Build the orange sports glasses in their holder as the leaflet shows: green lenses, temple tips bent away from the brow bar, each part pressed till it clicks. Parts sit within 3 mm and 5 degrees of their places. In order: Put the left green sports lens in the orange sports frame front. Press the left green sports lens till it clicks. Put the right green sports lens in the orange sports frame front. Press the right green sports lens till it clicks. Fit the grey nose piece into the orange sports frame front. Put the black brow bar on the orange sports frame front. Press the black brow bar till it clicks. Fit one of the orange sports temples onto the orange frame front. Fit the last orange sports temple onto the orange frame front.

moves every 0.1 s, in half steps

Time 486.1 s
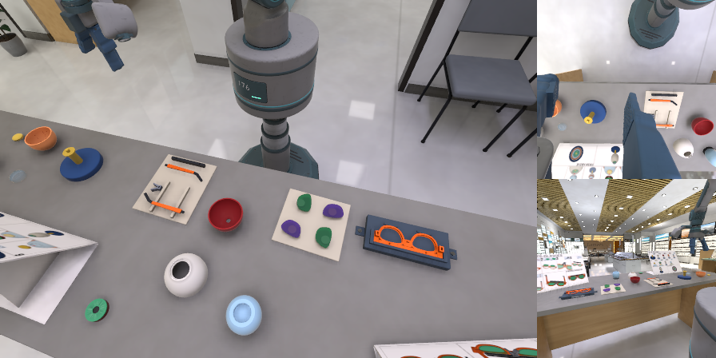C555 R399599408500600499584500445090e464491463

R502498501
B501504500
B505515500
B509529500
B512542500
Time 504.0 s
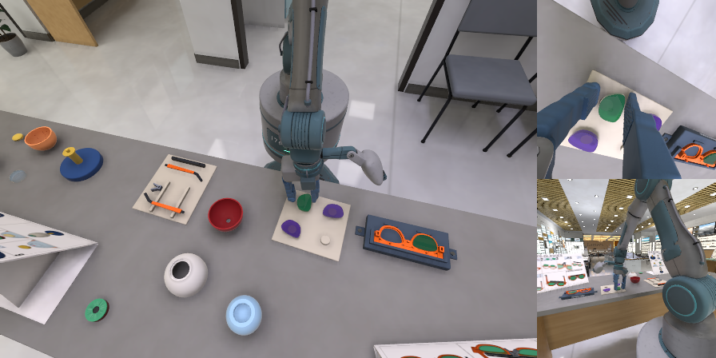C555 R523657340515599498598485489042e519531413

R501500503
R501498503500500500484
hold
hold
hold
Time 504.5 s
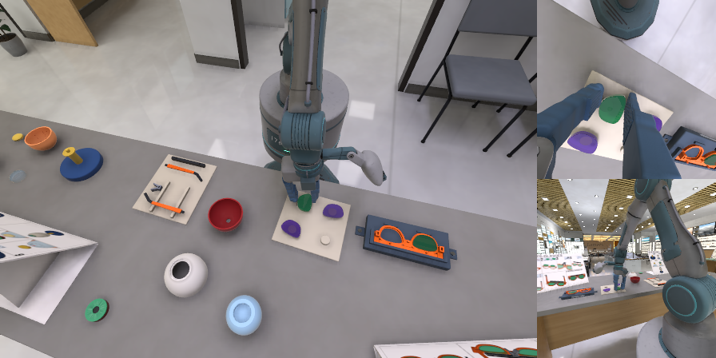C555 R523658340515599498598485489036e519531412

hold
hold
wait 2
R499486502
R502474501498502499500
R510464493494510504500
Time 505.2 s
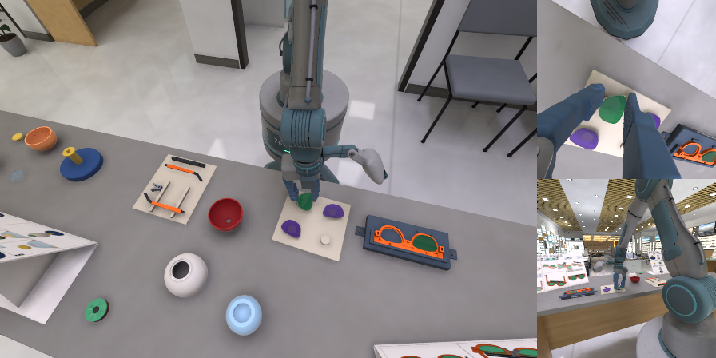C555 R523655340515599498598485488035e520530414

R521460483488520508500
R532462473479534508500
R540466466469544505500
R545470464466550502500
R548474463468552494500
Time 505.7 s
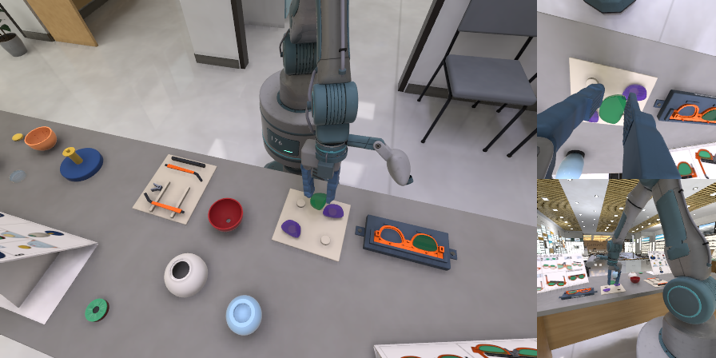C555 R532647332505597474590484459035e525526424

R551480462472552485500
R553486461480554477500
R561490458489558471500
R566494458497560468500
R566500458505562469500
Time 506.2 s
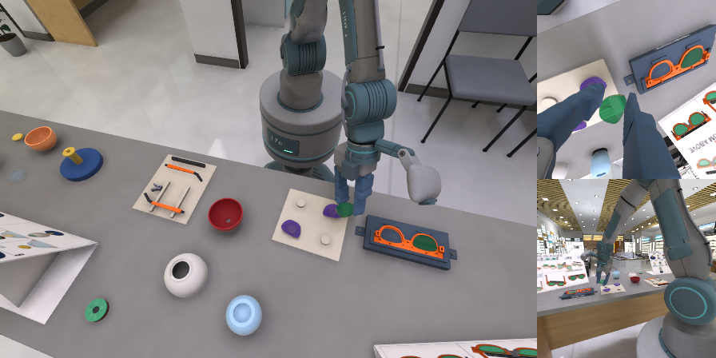C555 R548644321506591458551461423035e530527422

R563504459513562471500
R562510462522562477500
R560514466525560483500
R554520470526558492500
R546524473522552499500
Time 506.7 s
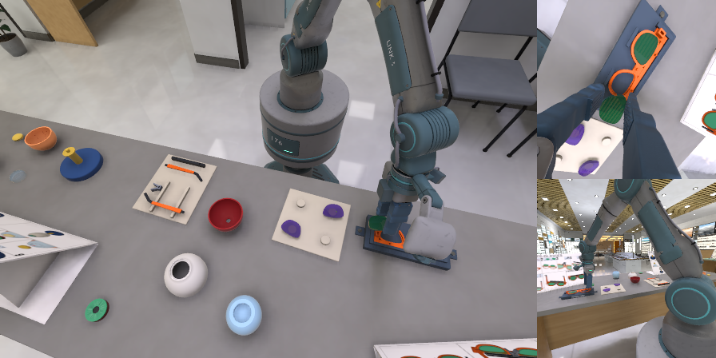C555 R563647311504596473498473404035e539536405

R536526479516538503500
R526524486508524502500
R514514493502512501500
hold
hold
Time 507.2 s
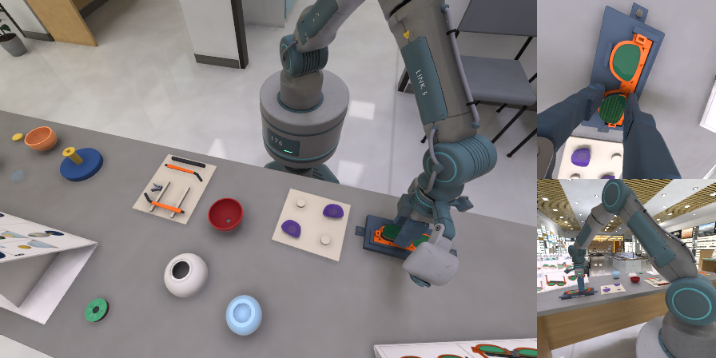C555 R571653307497599483473483405035e544543396

hold
hold
hold
R499502502511500496500
R499508502517500492500
R497510501512502492500
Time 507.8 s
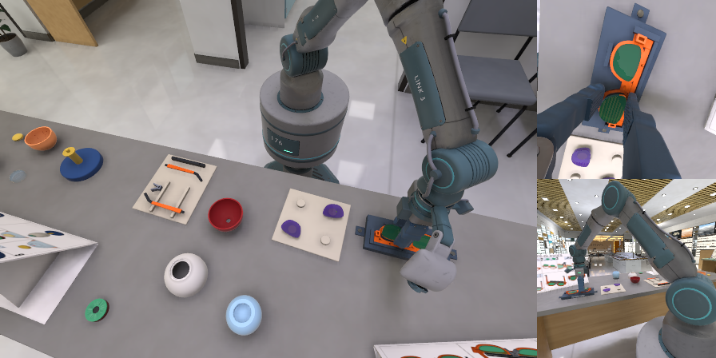C555 R571654307499599488473488404035e544545393

R499506502
R500502504500500500500
R500502504500500500510
R498502504500500500507
hold
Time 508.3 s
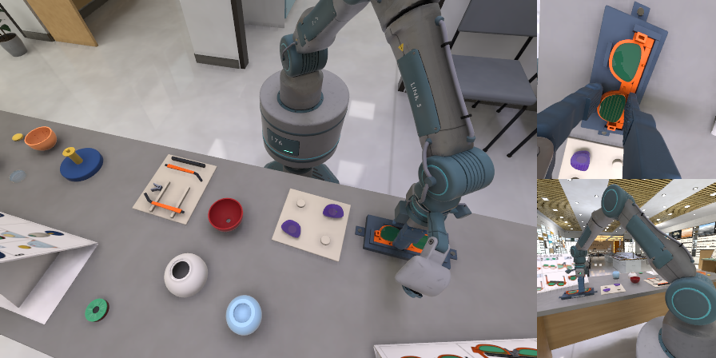C555 R571655306501600491472492404045e544546392

hold
hold
hold
R499490502
R497482507502500501500
R489482528505502503500
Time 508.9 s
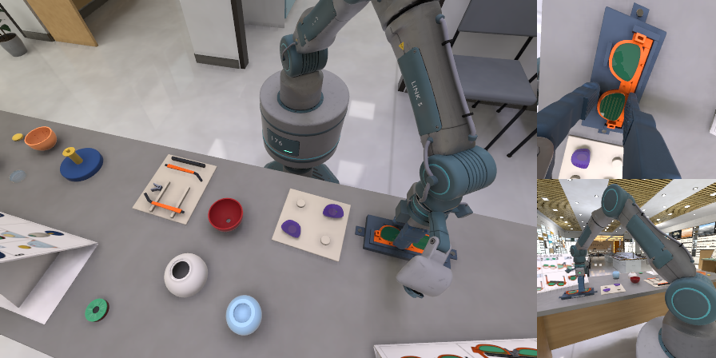C555 R571654307501600492472493404042e544545392

R483492547510504502500
R486502535
R493512515
R498516504502500501500
R501518503
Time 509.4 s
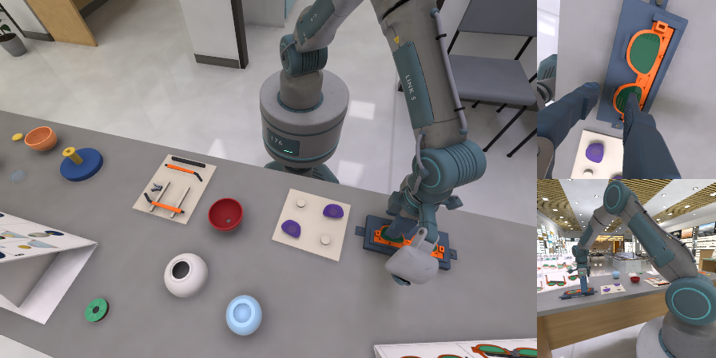C555 R568655313500600496471497405042e543544394

R501522503
R501528503
R501528503
hold
hold
R501502503
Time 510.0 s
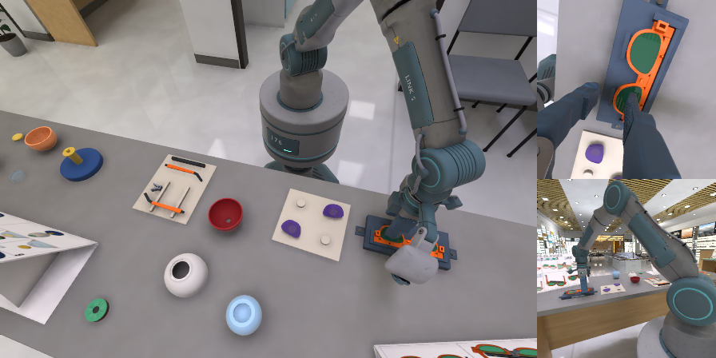C555 R568655313499600496470496405042e543544394

R497478503
R474464508496506498500
R448460518490512493487
R418466526483520490500
R395470526476526489500
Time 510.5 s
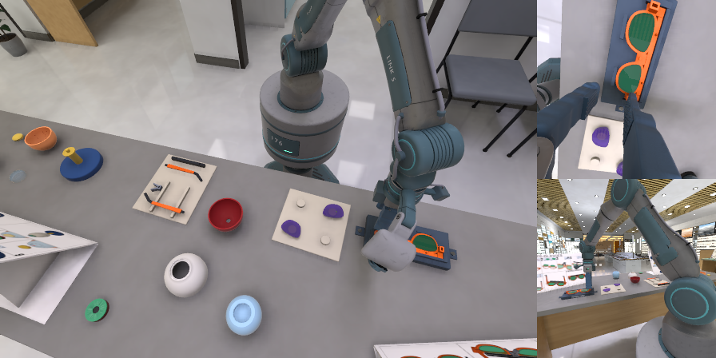C555 R558648315503599490462492408042e536537402

R385474528473532492500
R381478529474534494500
R381482529475534497500
R378486529476534500500
R377488531481534502500
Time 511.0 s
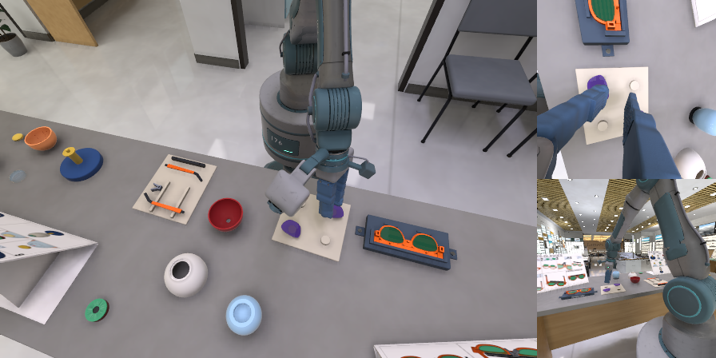C555 R525643322502594465435474428029e523527422

R375488532488534503500
R375490532492534503500
R375494532497536501500
R375494532500534500500
R376496535500534500500
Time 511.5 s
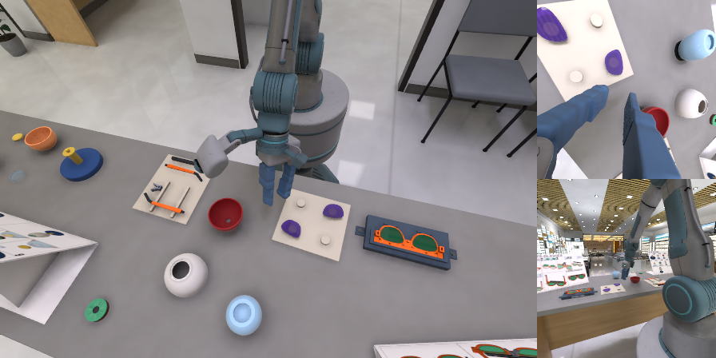C555 R491642330490591460416471455029e517525429

R376496535503534499500
R376498535506532496500
R376500535509528491500
R378502536513526486500
R379504537518524480500
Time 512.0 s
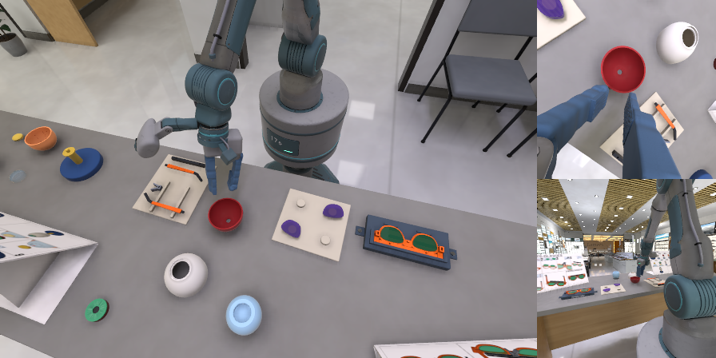C555 R458642339488594468404480478029e506527427

R382504536518524475500
R384506536520522472500
R386506536519518469500
R397508532516516470500
R410510529514514475500
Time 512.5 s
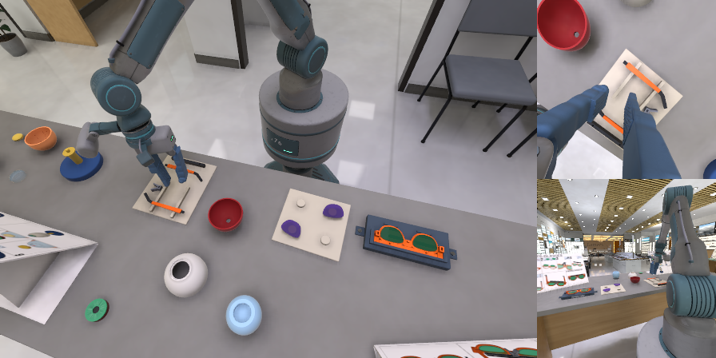C555 R427644348511598485401510496029e482538417

R430508523509512485500
R449508516506508492500
R474504508
R495500502500502500500
hold
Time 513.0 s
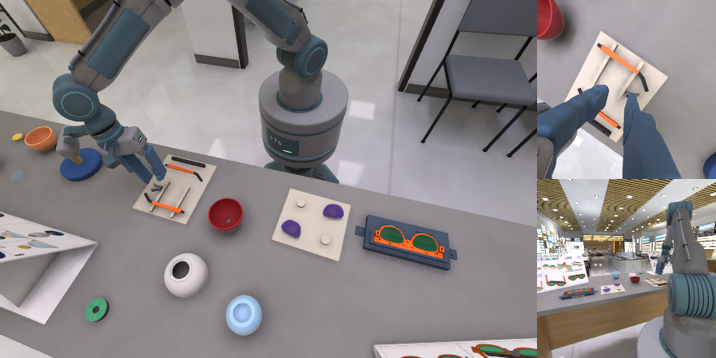C555 R415646352519598489402519503029e471546414

hold
R502498501
hold
hold
R505496498
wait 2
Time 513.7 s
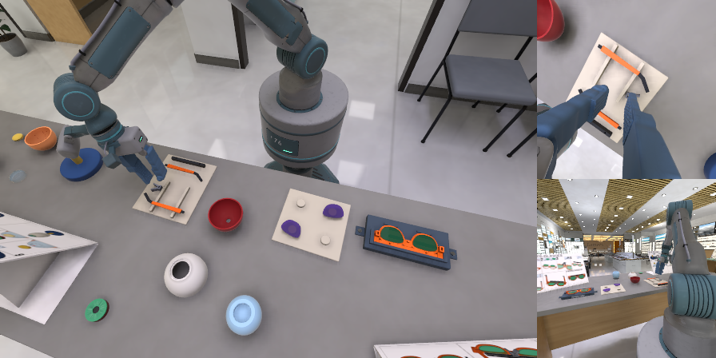C555 R415646352519598488402519503029e471546414

R502498501
hold
R502484501
R504458502
R504430502
R502412501
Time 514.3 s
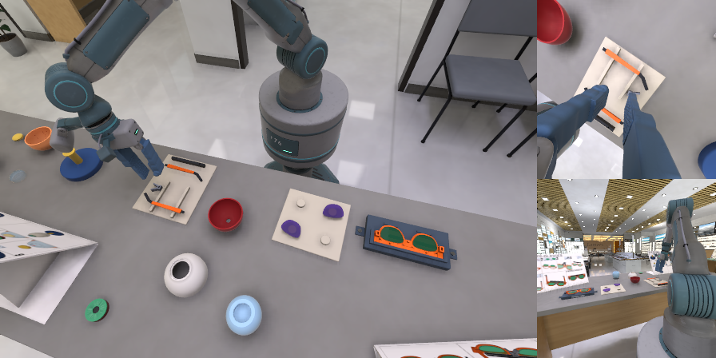C555 R415638352519598488402519503029e473544416

R502416501
R503434499
R503458499
hold
R504494502
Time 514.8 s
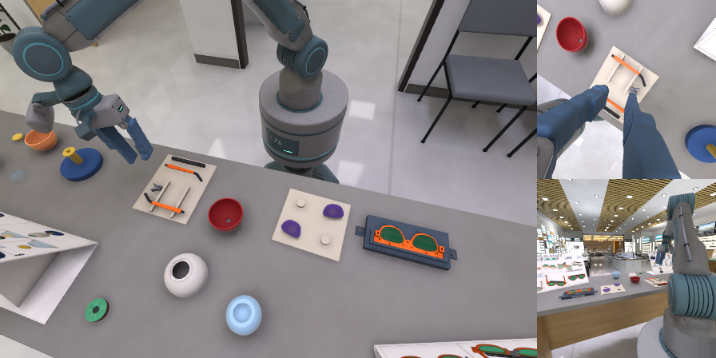C555 R415624351519598488402519503029e476541418

hold
hold
hold
R502500501498484504506
R504504502496464505500
R504508500492448507500
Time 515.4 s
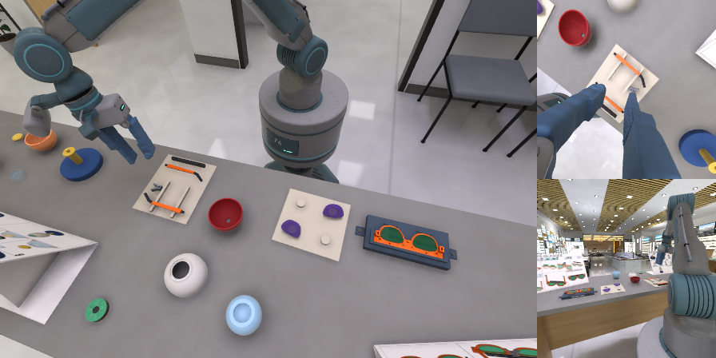C555 R415624352518598489402517490035e476542417

R504512500490436508500
R505514503490430508500
R505516503490428508500
R504518502488428508500
R504518502489428506500
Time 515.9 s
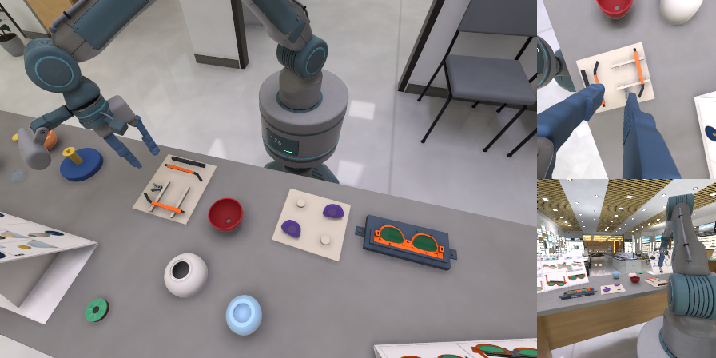C555 R416629352517598491428506431035e476542416

R504520502490428507500
R506520501490426508500
R505520503489426506500
R505520503489428506500
R504522502490428507500
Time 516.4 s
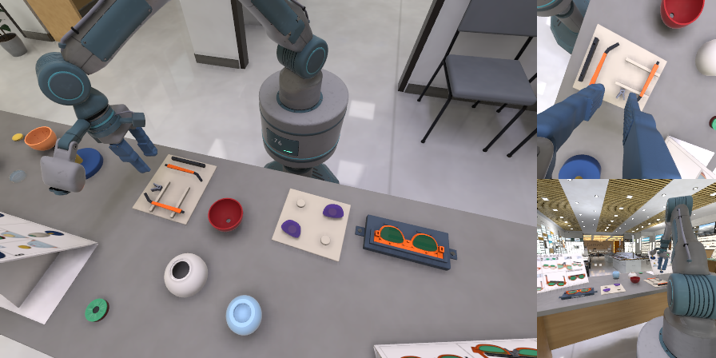C555 R416635352516598493489495401035e475543415

R506522501491428505500
R504522500491426505500
R504524502491426505500
R505524503491428505500
R505526503491428505500
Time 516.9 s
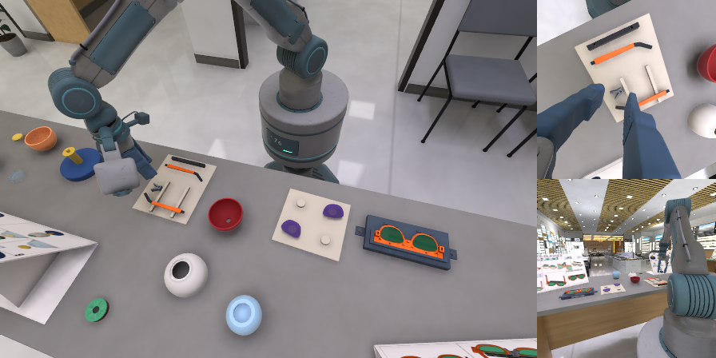C555 R417642352515599496556488418035e475544413

R504528502492426503500
R504528500492428503500
R504526500492432503500
R505524503492440503500
R503524503495454502500
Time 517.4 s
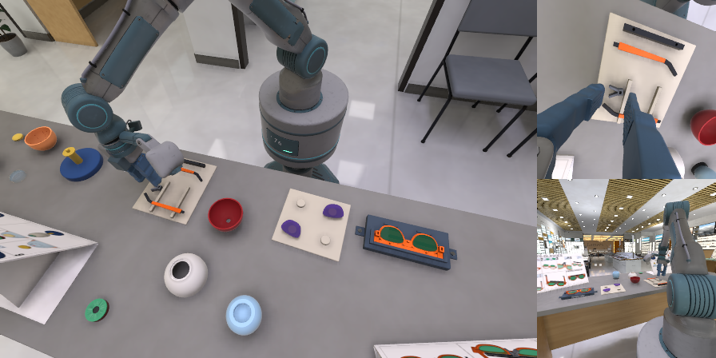C555 R417650352514599497594486470035e473546411

R504520502497468501500
R502512501500484500500
R502502501500496500500
hold
hold
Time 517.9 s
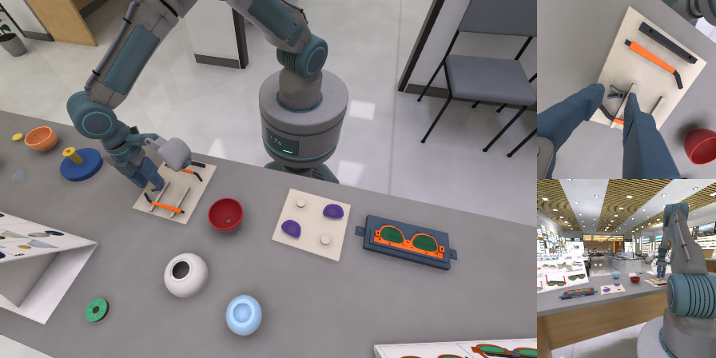C555 R417654352514599498598486485035e472547410

hold
R502508501
R502518501499500502500
R502520501
R504512502
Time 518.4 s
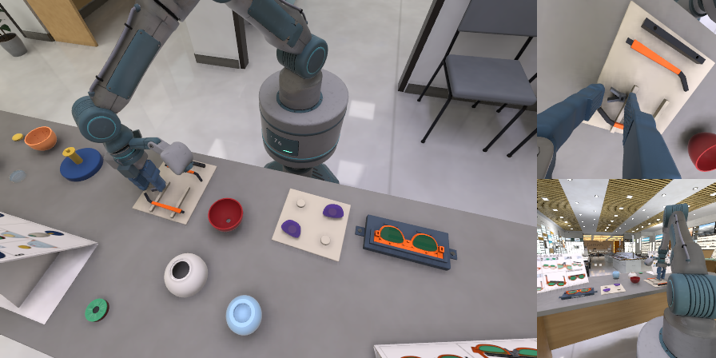C555 R417657352513599498598487485035e472548410

R504508502
R503504499
R503502499
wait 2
R502500501
R502496501
R499496502
